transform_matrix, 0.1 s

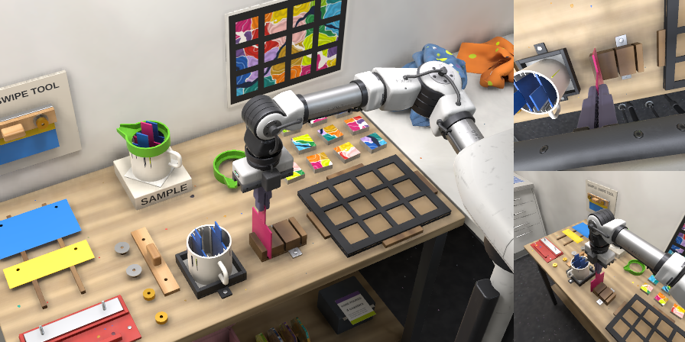R 585 356 966, 0 0 -100, 14 -99 0, 2. Camera -417 731 2061, 69 -25 -68, -34 -94 1
matrix: 0.990 0.138 0.003 0.585 0.138 -0.990 -0.001 0.356 0.003 0.001 -1.000 0.966; gripper: 0.002

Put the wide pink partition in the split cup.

matrix: 0.990 0.138 0.003 0.585 0.138 -0.990 -0.001 0.356 0.003 0.001 -1.000 1.001; gripper: 0.000
